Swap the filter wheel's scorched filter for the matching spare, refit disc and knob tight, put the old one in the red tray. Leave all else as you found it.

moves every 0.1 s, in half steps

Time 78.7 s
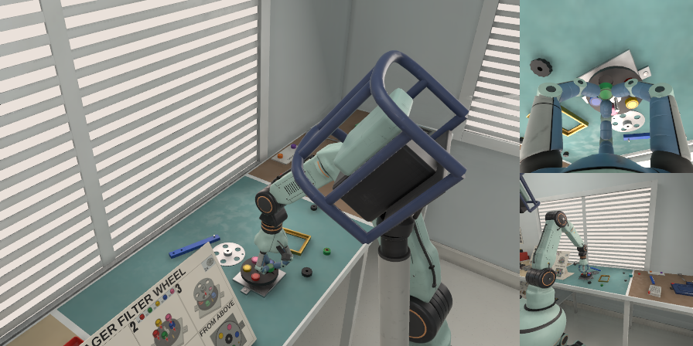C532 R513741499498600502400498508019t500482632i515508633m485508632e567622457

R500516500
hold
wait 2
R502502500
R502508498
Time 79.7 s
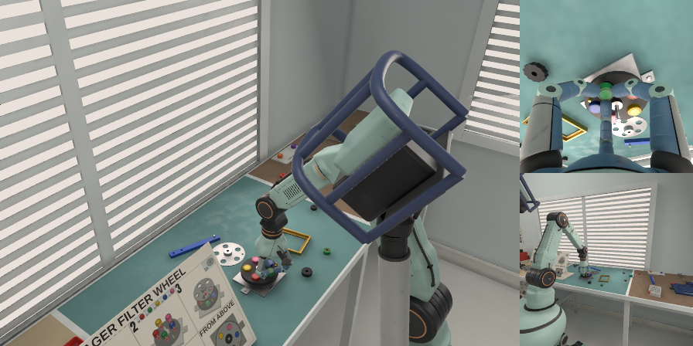C532 R514744499497600502400497508019t500482632i515508633m485508632e565623458

R500508500
R500508500
R500508500
R500506500
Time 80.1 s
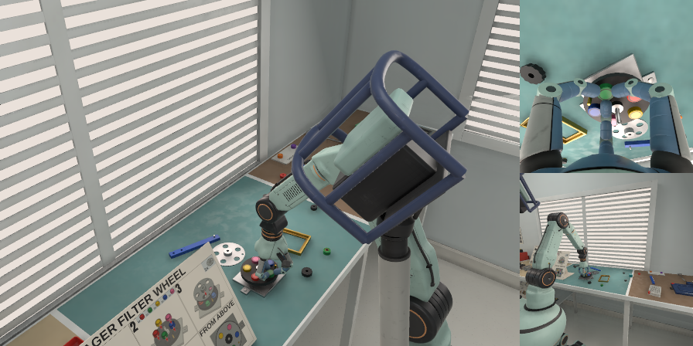C532 R514746499497600502400497508019t500482632i515508633m485508632e564624459

R500504500
hold
hold
Rt500502499i498499499m501498499
R500502500500498500500t500501500i499500500m501500500
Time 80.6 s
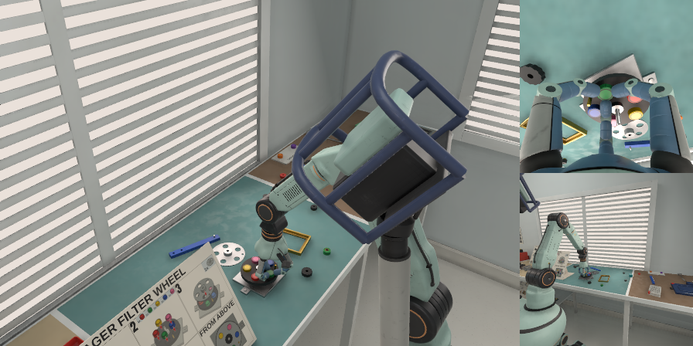C532 R514746499497600502400497508019t500481632i515508632m485508632e564624459

Rt500498500i502501500m498501500
R500500500t500495500i504502500m496502500
R500486500498502498500i505502500m496503500
R498468502497502496500i504502500m497502500
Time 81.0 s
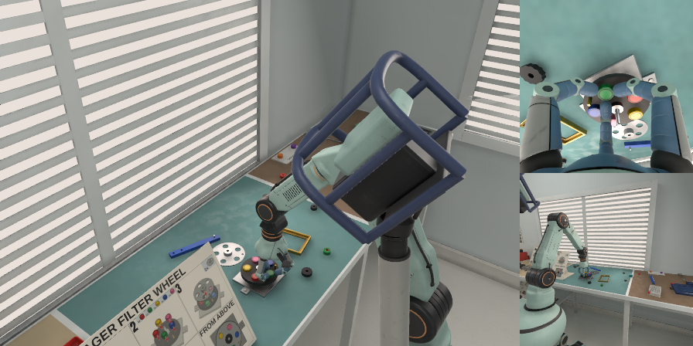C532 R514745499498600501400498508026t500477632i518510632m482510632e565623459

R498448502497500496500t500498500i504503500m496503500
R491442507t500496500i505503500m495503500
R466460532
R440488557500502500500
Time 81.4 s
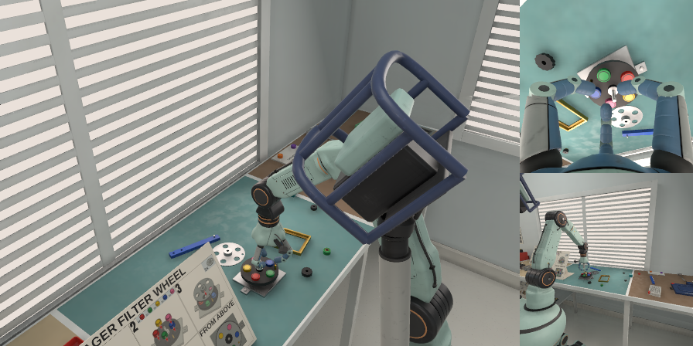C532 R511735502500600500400500508036t500474632i523513632m477513632e566622458

R428506571
R426510571500502500500
R426508571
R426508569
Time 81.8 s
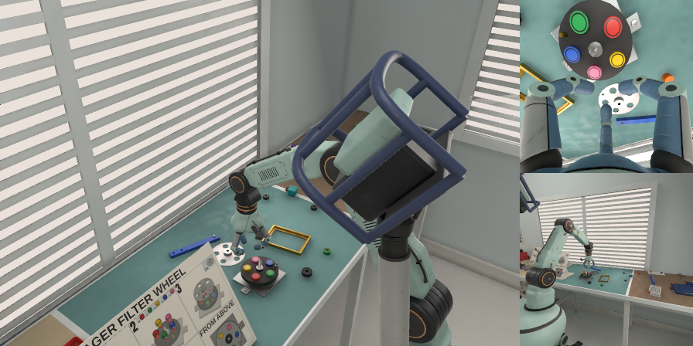C532 R495736517500600499400500510039t500473632i524513632m476513632e553633468

R431510566502502500500
R440510559
R456506543
R472504527
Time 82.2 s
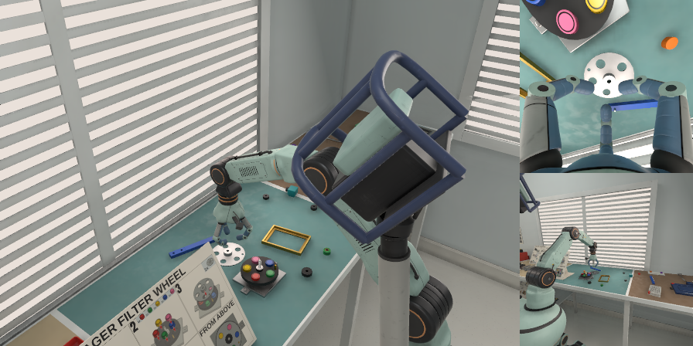C532 R482738529501600499401501511039t500473632i524513632m476513632e544645477

R486500514
hold
hold
hold
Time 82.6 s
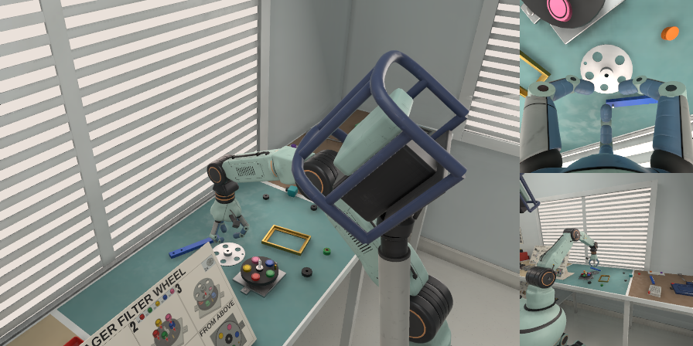C532 R480738531500600500401500511039t500473632i524513632m476513632e543647478

R500516500
R500536500
R500552498
R500560498
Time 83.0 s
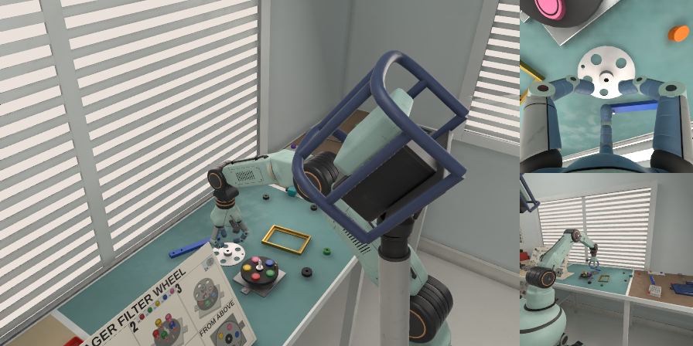C532 R480744531500600500401500511039t500473632i524513632m476513632e541649479

R500552500
R502540500
R502528500
R500520500
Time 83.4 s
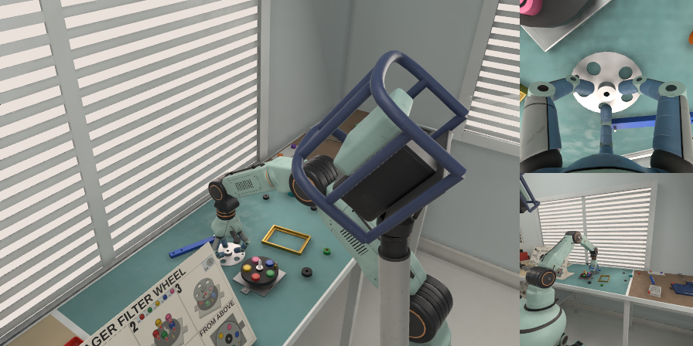C532 R480753531500600500401500511039t500473632i524513632m476513632e539652481

R500512500
hold
hold
R500500500t500506500i496498500m504498500
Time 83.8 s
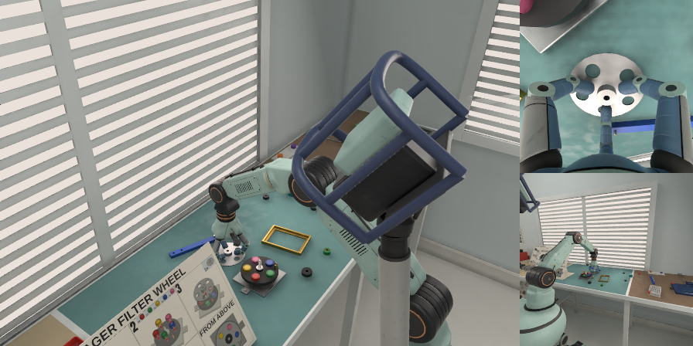C532 R480755531500600500401500511038t500473632i524513632m476513632e539653481

hold
Ri496498500m504498500
Rt500503500i496498500m504498500
Ri496498500m504498500
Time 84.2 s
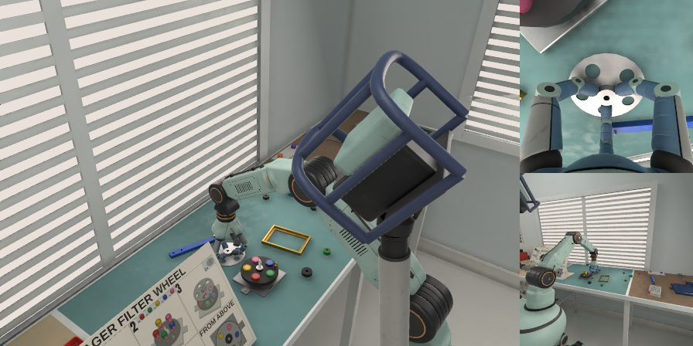C532 R480755531500600500401500511027t500479632i519511632m481511632e539653481

Rt500502500i496498500m504498500
Rt500503500i501500500m504498500
Rt500500499i498499499m502499499
Rt500503498i493496496m506497496
Rt500504497i491495495m507496495
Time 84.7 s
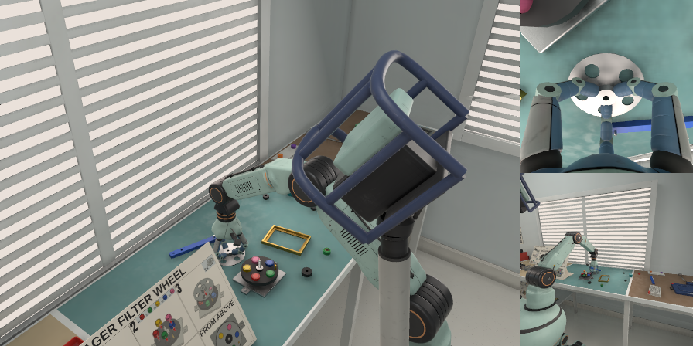C532 R480755531500600500401500511023t500480632i517510632m484509632e539653481

hold
Ri493496496
hold
hold
R500484500
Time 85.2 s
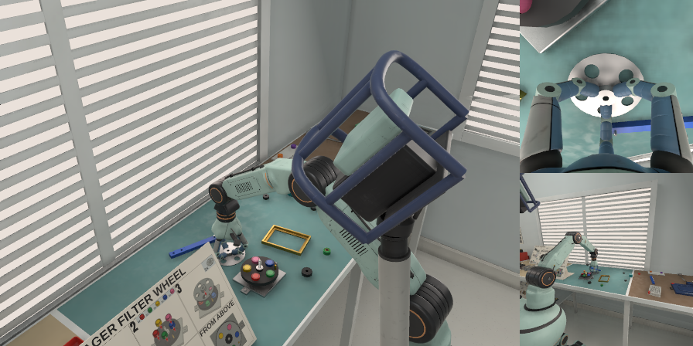C532 R480755531500600500401500511022t500480632i517509632m484509632e539653481

R500466500
R500446498
R503430496m507496496
R514420486t500505497i492496495m508496495
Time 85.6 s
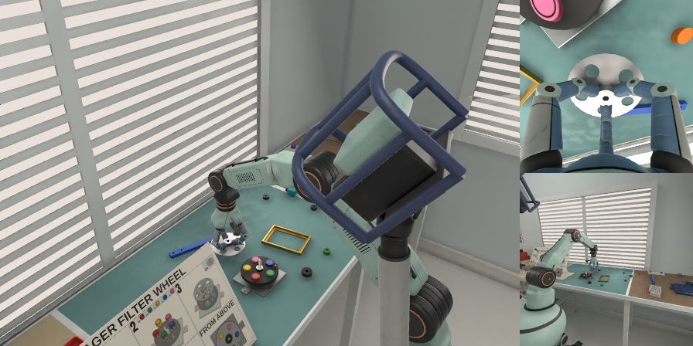C532 R481742530500600500401500511022t500480632i517509632m484509632e542648479

R530424470t500506497i491495494m509495494
R549450450498498500500
R563474436498496500500
R568492430
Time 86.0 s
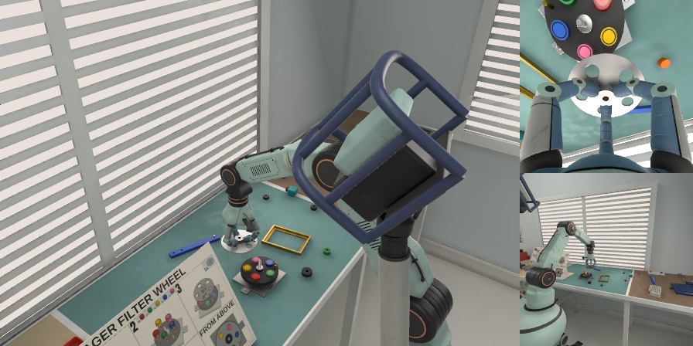C532 R492733519500600500400500509022t500481632i516509632m484509632e551635470

R568498430500498500500
R563500434500496498500
R554500445
R535508464
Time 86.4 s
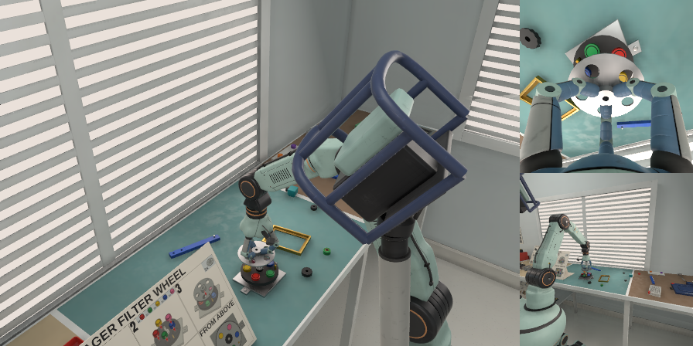C532 R503733507500600501400500507022t500481632i516509632m484509632e562625461

R519516480498500500500
R507514493
hold
hold
hold
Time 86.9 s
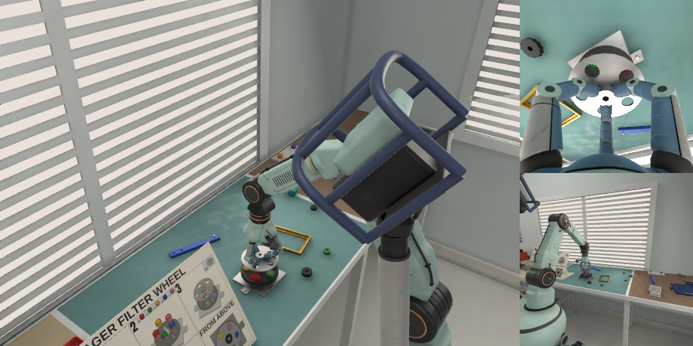C532 R506736504500600500400500507022t500481632i516509632m484509632e563625460

R500500502500498500500
R498504502500496500500
R498506502
R500508500
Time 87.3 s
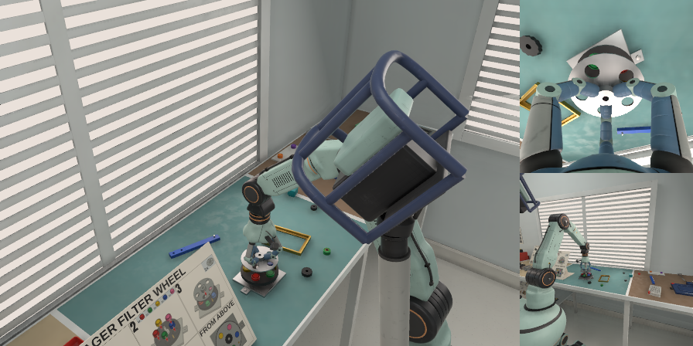C532 R506737505500600500400500505022t500481632i516509632m484509632e562625460

R500510500
R500512500
R500512500
R500510500
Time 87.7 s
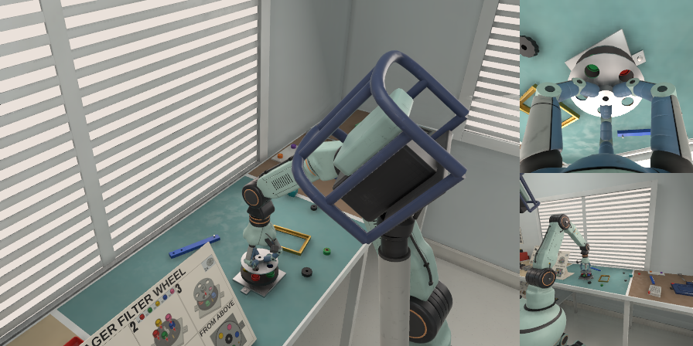C532 R506739505500600500400500505022t500481632i516509632m484509632e561626461

R500510500
R500510500
R500510500
R500510500
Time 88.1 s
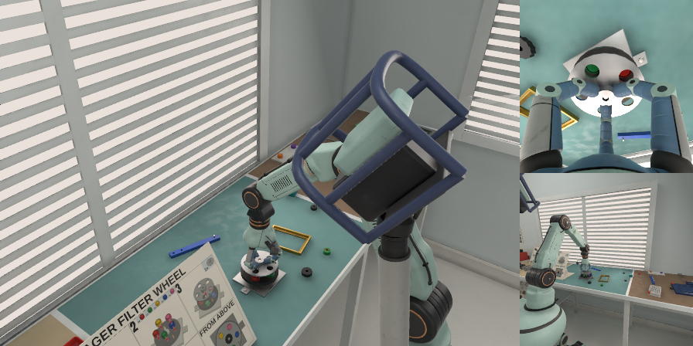C532 R506741505500600500400500505022t500481632i516509632m484509632e560626462

R500512500
R500512500
R500510500
R500510500
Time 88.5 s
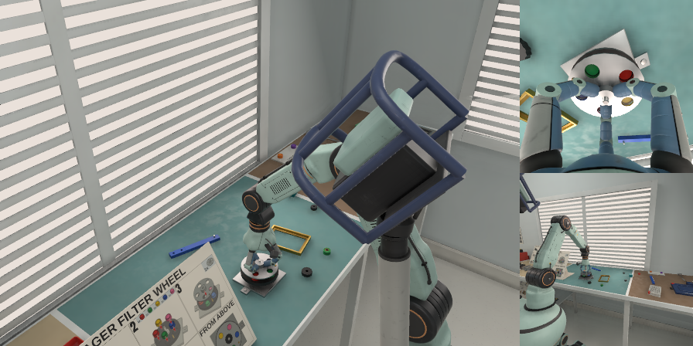C532 R506744505500600500400500505022t500481632i516509632m484509632e559627463

R500508500
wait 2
Rt500503498i496497498m505497497
Rt500499500i499500500m501500500
Rt500498500i502501500m498501500
R500500500t500496500i503502500m496502500
